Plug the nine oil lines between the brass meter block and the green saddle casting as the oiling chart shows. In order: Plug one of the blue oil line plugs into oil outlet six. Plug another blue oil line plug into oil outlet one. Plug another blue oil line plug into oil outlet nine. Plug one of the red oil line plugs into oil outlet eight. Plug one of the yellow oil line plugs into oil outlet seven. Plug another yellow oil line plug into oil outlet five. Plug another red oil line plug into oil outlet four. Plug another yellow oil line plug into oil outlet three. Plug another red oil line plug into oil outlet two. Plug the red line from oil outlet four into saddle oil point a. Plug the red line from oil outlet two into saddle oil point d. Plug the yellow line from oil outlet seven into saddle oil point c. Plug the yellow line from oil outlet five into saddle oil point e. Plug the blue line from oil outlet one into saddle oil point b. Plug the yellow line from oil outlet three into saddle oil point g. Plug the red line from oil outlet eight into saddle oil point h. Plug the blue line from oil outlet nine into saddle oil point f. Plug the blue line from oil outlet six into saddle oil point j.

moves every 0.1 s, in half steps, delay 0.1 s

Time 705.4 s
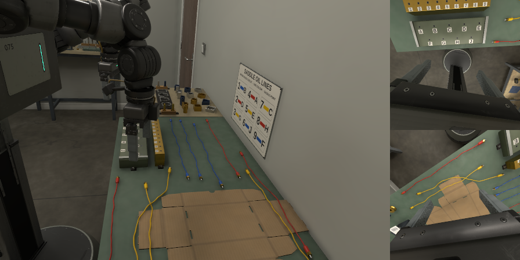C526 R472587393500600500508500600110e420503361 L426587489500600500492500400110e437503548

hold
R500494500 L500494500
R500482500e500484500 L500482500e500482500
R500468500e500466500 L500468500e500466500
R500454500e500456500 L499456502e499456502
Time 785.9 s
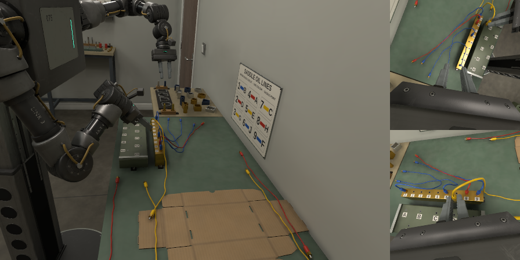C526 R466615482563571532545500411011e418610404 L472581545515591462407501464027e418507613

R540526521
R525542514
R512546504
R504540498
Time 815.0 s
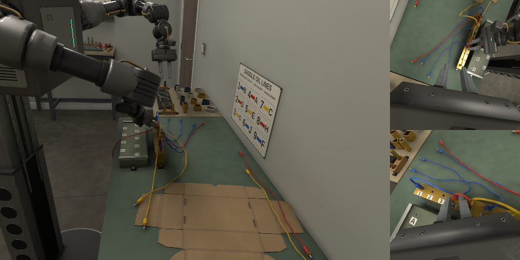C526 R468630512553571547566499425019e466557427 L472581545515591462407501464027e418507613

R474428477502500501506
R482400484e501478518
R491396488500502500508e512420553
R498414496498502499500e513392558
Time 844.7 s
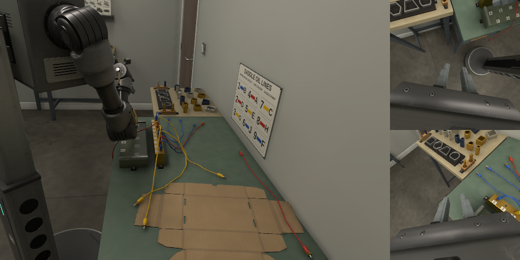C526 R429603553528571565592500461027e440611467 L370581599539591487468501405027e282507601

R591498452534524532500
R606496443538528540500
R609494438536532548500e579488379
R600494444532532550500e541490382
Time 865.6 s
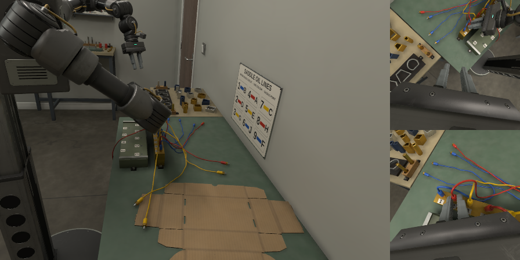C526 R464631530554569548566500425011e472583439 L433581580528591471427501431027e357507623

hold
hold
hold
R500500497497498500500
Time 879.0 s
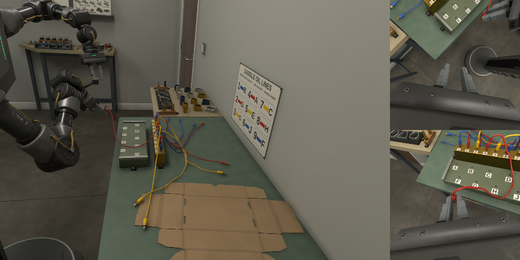C526 R410617509550574545567500425011e401615421 L387595560528591470427501432027e311521603

R500472500e500472500 L500472500e500474500
R498458499e500460500 L498458499e500460500
R498452499e499458502 L500452497e500456500
R498454499e499458502 L500454497e500456500
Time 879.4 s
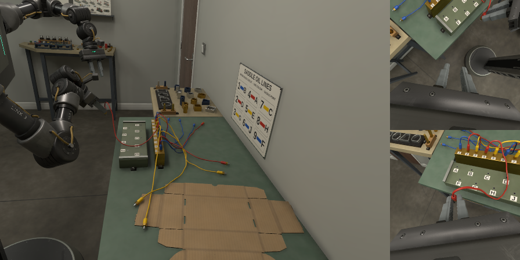C526 R410612509550574544567500425011e401610421 L387589560528591470427500432027e311515603

R500462500e501458498 L500462500e500460500
R500476500e504466495 L500476500e502470501
Re502486497
hold
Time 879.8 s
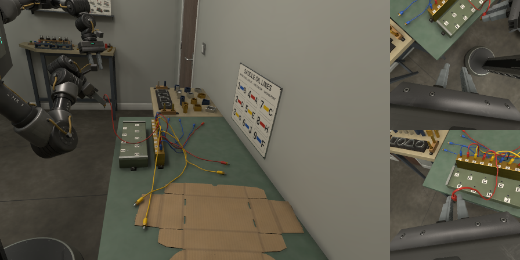C526 R409604509550574544567500425011e401601421 L387581560528591471427501432027e311507603

hold
hold
hold
B503500503
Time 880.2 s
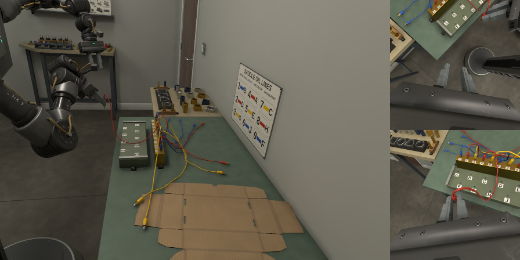C526 R410604509550574544567500425011e401601420 L387581560528591470427500432027e311507603

B512500511
B525501524
B538501537
R508504509 L508506509 B549502546
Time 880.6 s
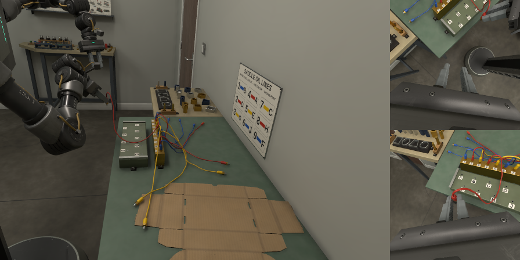C526 R412603516548574548571500429011e407601426 L387580565530591472431501428027e310507604

B555503552
L501502506 B559503556
L494498501 B559503554
B554502550
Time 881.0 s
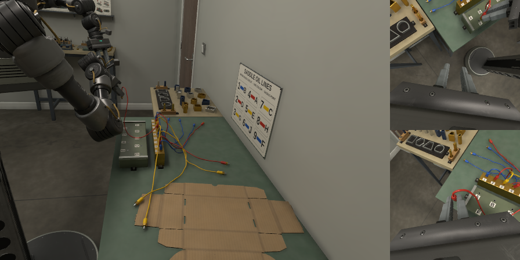C526 R422604543539575554581500441011e429601451 L389581588534591477443500418027e305507612

B545502543
B535501534
L497496495 B522501521
R496496492 L498496493 B509500508
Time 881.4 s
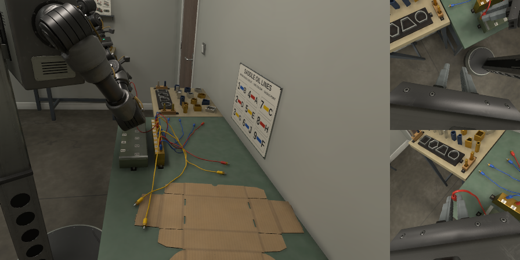C526 R425604564532575558587500451011e445601475 L387582604536591481453500411027e301507619

hold
L497496490
hold
hold
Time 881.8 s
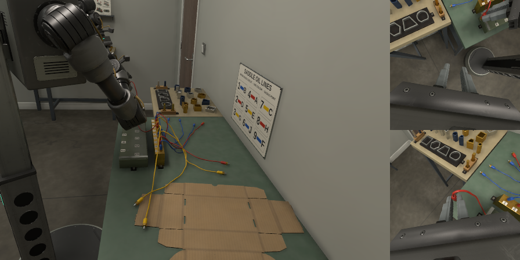C526 R425603564532574559588500452011e446601478 L387581604537591482454501411027e301507619

hold
hold
L500498497
hold
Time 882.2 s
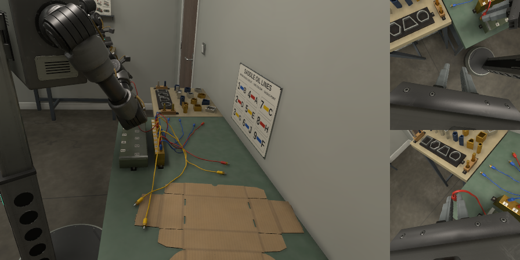C526 R425604565532575558588500452011e446601478 L387581605537591481454500411027e301507619

hold
hold
R515498527500496500500
R529496553500492500500
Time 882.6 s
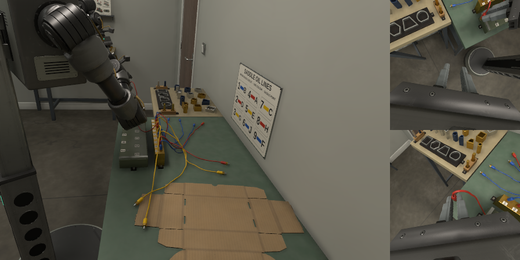C526 R425604565532574559588500452011e446601478 L387581604537591482454501411027e301507619

R540494572500490500500
R547494585500490500500
R550492592500488500500
R551492591503488500500
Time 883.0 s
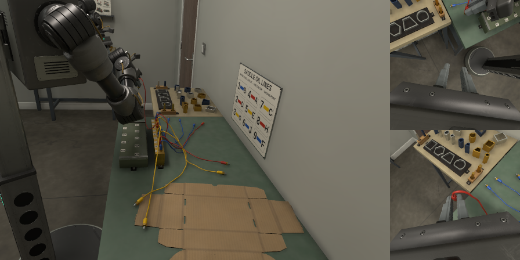C526 R434603581527575560591500459011e443599484 L387581604537591482454501411027e301507619

R552500576503490500500
R546508551504494498500
R525522491504502498500
R502534433504510498500
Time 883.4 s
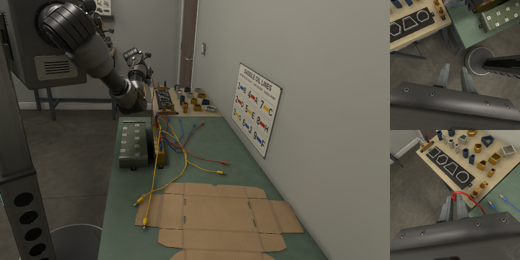C526 R444604595524574563593500464011e444593492 L387581605537591482454500411027e301507619

R488540405504514498500
R486540400504514498500
R488540402503514500500
R488536405503514500500
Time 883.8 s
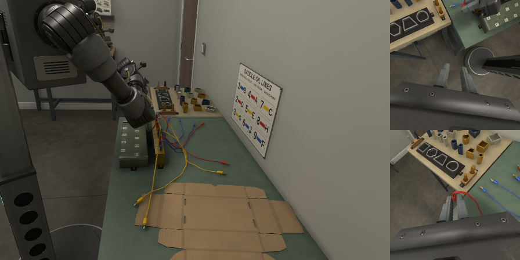C526 R442612575532571562589500455011e455598477 L387581604537591482454501411027e301507619

R489528400501510498500
R493518398e559484444
R491512394e552486444
R493508393e551480448
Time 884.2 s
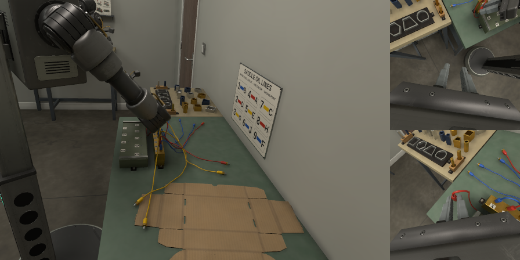C526 R440618553536570561587500450011e470595465 L387581605537591482454500411027e301507619

R495506397e547476453
R495506399
R496506411
R495506428
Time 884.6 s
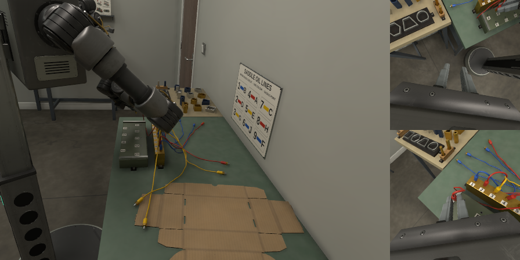C526 R438619531535570562587500450011e481589454 L387581604537591482454500411027e301507619

R497502452
R498502473
R500502487
R501500493
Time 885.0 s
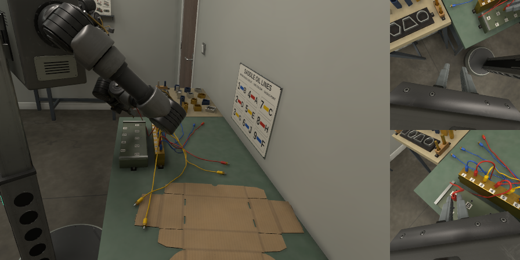C526 R438620521536571561586500450011e484587449 L387581604537591482454501411027e301507619

hold
hold
hold
R509500515
R519502530
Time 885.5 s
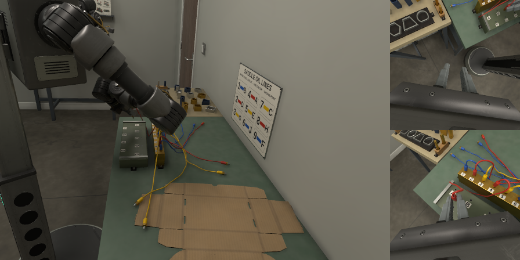C526 R438620521536571561586500450011e484587449 L387581604537591482454501411027e301507619

R525506543
R528512545
R523528536
R514542524e522466537
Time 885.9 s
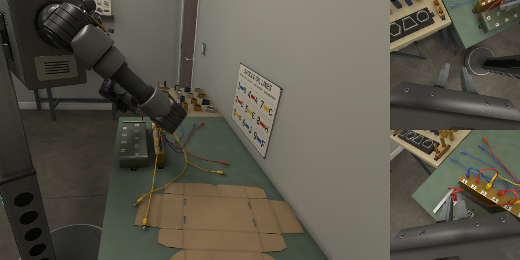C526 R443621529536571561586500450011e485587449 L387581604537591482454501411027e301507619

R506544512e523458548
R502538504e515466542
R498528499
R500518497
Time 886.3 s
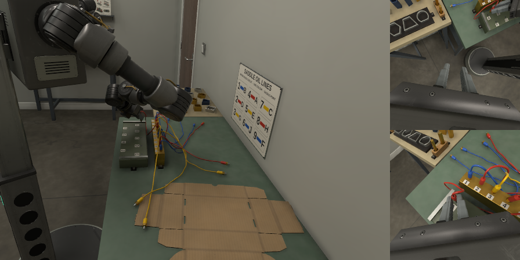C526 R445630532536570562586500450011e489578459 L387581604537591482454501411027e301507619

R501512496
R502510497
R500508500
R499508502
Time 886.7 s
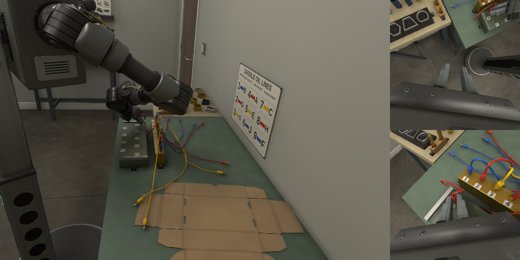C526 R445633532536571561586500450011e490575463 L387581604537591482454501411027e301507619

hold
R501504498
hold
hold
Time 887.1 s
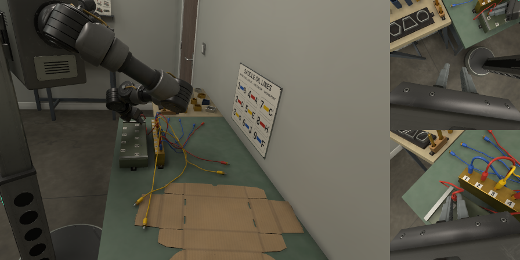C526 R445634532536570561586500450011e490574465 L387581604537591482454501411027e301507619

R501506498
R501510498
R501514498
R501516498
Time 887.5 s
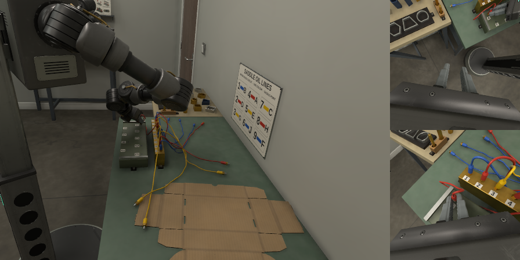C526 R445634532536570562586500450011e490573467 L387581604537591482454501411027e301507619

R501518498
R501522498
R503520500
R502520497
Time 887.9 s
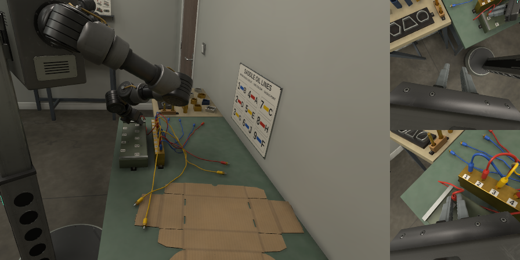C526 R445635532536569562586500450011e490570471 L387581604537591482454501411027e301507619

R502524497
R502502501499500502500
R503500500496500502500
hold
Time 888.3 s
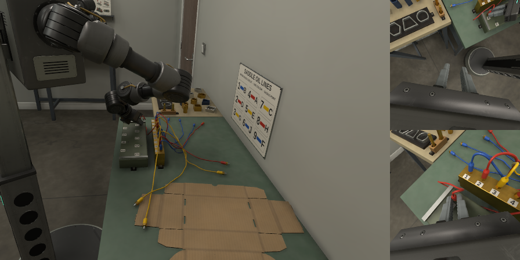C526 R445635532537569562586500450011e490569472 L387581604537591482454501411027e301507619

R501500498
hold
hold
R502500497499500502500
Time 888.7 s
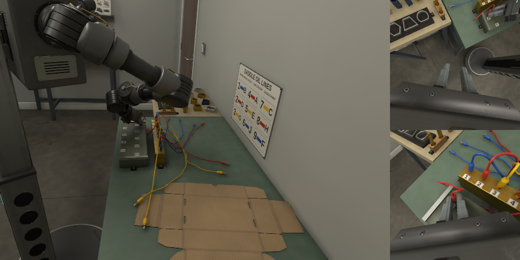C526 R445635532536570562586500450011e490571469 L387581604537591482454501411027e301507619

hold
R502498497
hold
hold
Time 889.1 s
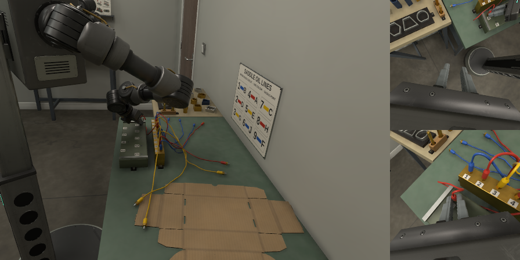C526 R445635532535571561586501450011e491571468 L387581604537591482454500411027e301507619

R501500498500500500500
hold
hold
hold
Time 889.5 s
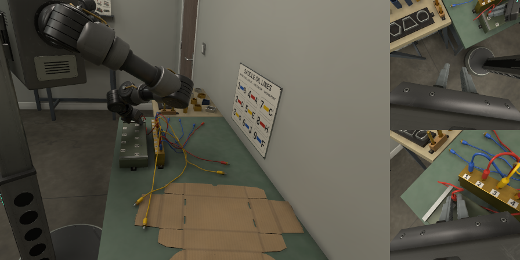C526 R445635532535571561587501450011e491571468 L387581604537591482454501411027e301507619

R500500500
hold
hold
hold
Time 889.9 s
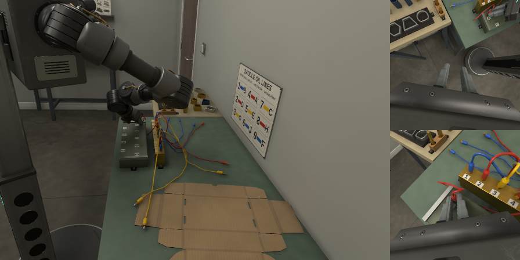C526 R445635532535571561587501450011e491572468 L387581604537591482454501411027e301507619

R500500500500500500510
R500500500500500500508
hold
R493486489
R487464475498502499503
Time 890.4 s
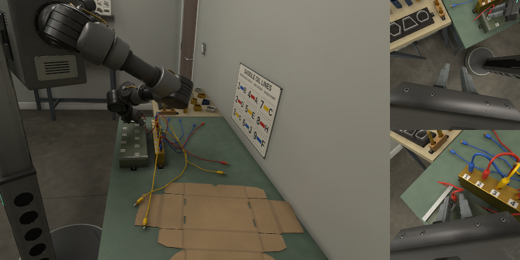C526 R445635533535571561587501450019e490572468 L387581604537591482454500411027e301507619

R486440469
R490418474501500498507e480550428
R494404485e484530459
R498400496e484522485
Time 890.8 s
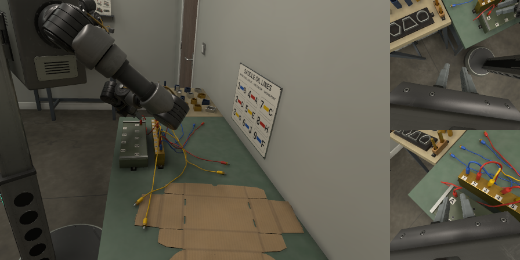C526 R442623527535571561586500449026e486585451 L387581604537591482454501411027e301507619

R499414502
R499434502
R500460500
R501482498
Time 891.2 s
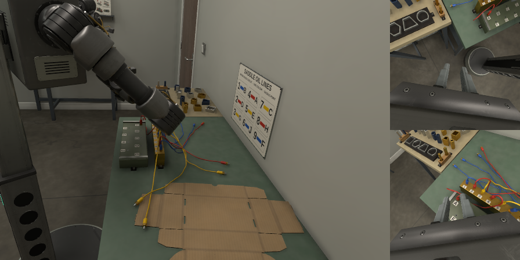C526 R441605526535571561586500450026e483589450 L387581605537591482454500411027e301507619

hold
hold
hold
hold
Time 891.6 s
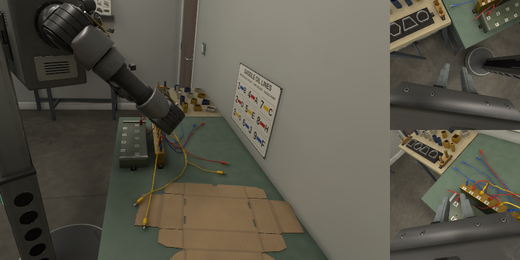C526 R442603526536571561586500449026e483588451 L387581604537591482454501411027e301507619

hold
R499500502
hold
hold
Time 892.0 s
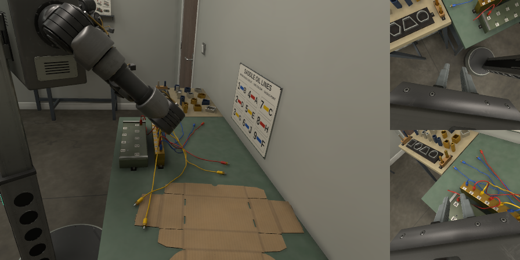C526 R441603526536571561586500449026e483588451 L387581604537591482454501411027e301507619

hold
B500500496
B500500486
B500500471
R502500497 L504500498 B500500457
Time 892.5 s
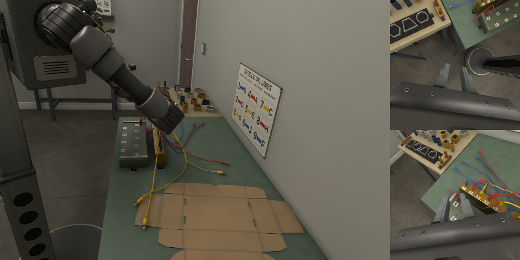C526 R442603525537571560585500448026e482589449 L389581604536591481453501412027e303507620

R505500497 B500500446
L505500497 B500500438
B500500431
L501498498 B500500429
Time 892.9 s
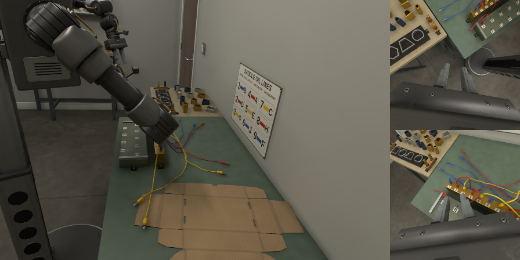C526 R450603511546571554576500435026e478588430 L410581597533591475439500421027e328507627

B500500429
R498500499 B500500431
B500500438
B500500445
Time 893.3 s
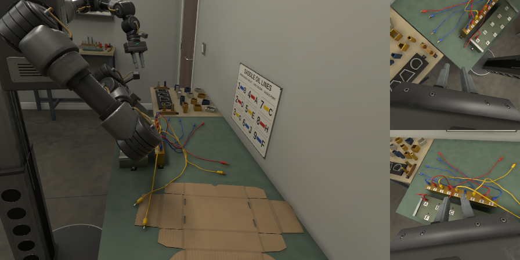C526 R457603491556571543560500420026e466588405 L437581583527591469424500436027e363507630

L497500500 B500500457
L496500502 B500500470
R498498503 B500500485
L496500505
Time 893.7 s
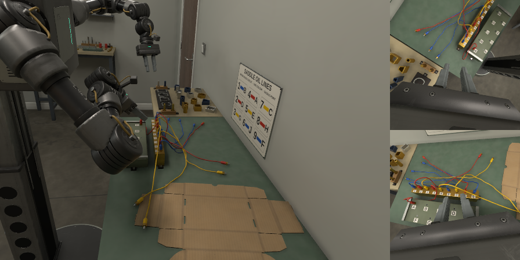C526 R459603477562571535549500413026e456588391 L452581571522591466415500447027e385507629

hold
hold
hold
hold
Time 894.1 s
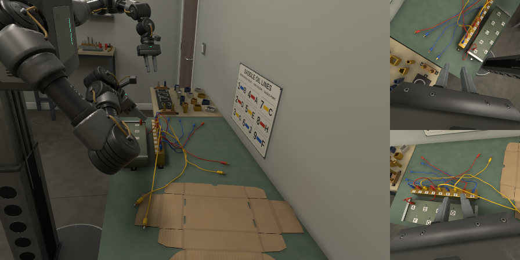C526 R459603477562571534548500412026e456588391 L452581571522591465415500447027e386507628

R518502506511516506500
R539504515521534512500
R554504522532548515500
R561504525539558515500
